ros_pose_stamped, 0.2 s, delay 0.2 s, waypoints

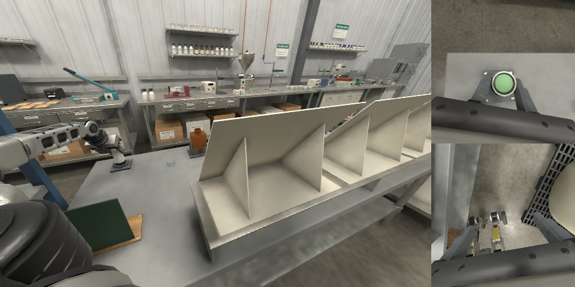R 400 -266 305, 0 0 -100, 0 -100 0, 110. L 293 793 87, 42 40 -81, 70 -72 1, 41. Base. Camera 112 55 443, 70 54 -47, 61 -79 0
right_pose: {position: {x: 0.4001, y: -0.2657, z: 0.3054}, orientation: {x: -1.000, y: -0.002, z: 0.000, w: 0.001}}
right_gripper: {position: 0.1100}
left_pose: {position: {x: 0.2931, y: 0.7934, z: 0.0869}, orientation: {x: -0.882, y: -0.359, z: -0.285, w: 0.112}}
left_gripper: {position: 0.0407}
base: {forward: 0.0000, left: 0.0000, turn_left: 0.000}

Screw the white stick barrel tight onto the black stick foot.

right_pose: {position: {x: 0.3998, y: -0.2653, z: 0.3051}, orientation: {x: -1.000, y: 0.003, z: 0.000, w: 0.001}}
left_pose: {position: {x: 0.2935, y: 0.7933, z: 0.0868}, orientation: {x: -0.925, y: -0.220, z: -0.301, w: 0.070}}
left_gripper: {position: 0.0308}
base: {forward: 0.0001, left: 0.0000, turn_left: 0.000}
